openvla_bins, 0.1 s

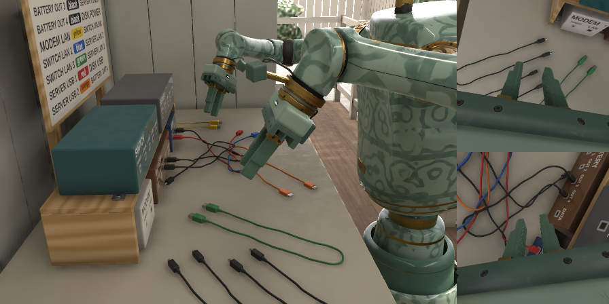R -49 -121 1239, -26 96 -12, -57 -25 -78, 22. L 33 21 680, -55 77 31, -1 -38 93, 30. Base. Camera 1324, -2 -92 -39

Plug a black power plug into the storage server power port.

126 131 129 118 157 122 50 128 128 128 128 128 128 70 128 128 128
